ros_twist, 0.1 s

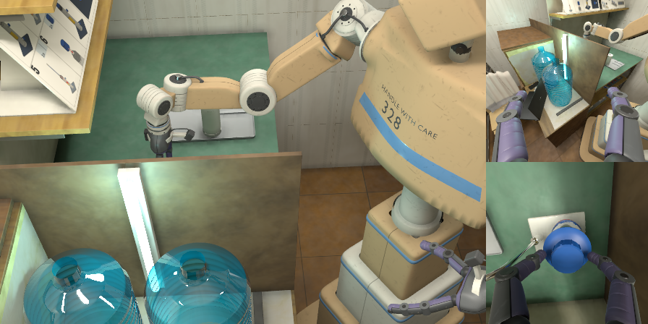R 470 -473 189, 1 0 -100, 65 76 0, 66, tips 0 -42 146, 0 41 146. L 337 250 477, 38 -83 -41, -91 -42 1, 126, tips 0 75 146, 0 -74 147. Base. Camera 897 595 1463, -35 -56 -75, -83 56 -3

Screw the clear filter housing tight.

right_twist: {linear: {x: 0.000, y: 0.000, z: 0.000}, angular: {x: -0.01, y: -0.01, z: 2.04}}
right_gripper: {position: 0.066}
right_thumb: {thumb_x: 0.000, thumb_y: 0.000, thumb_z: 0.000}
right_index: {index_x: 0.000, index_y: 0.000, index_z: 0.000}
left_twist: {linear: {x: 0.000, y: -0.003, z: 0.001}, angular: {x: 0.00, y: 0.00, z: 0.00}}
left_gripper: {position: 0.126}
left_thumb: {thumb_x: 0.000, thumb_y: 0.000, thumb_z: 0.000}
left_index: {index_x: 0.000, index_y: 0.000, index_z: 0.000}
cmd_vel: {linear: {x: 0.000, y: 0.000}, angular: {z: 0.00}}
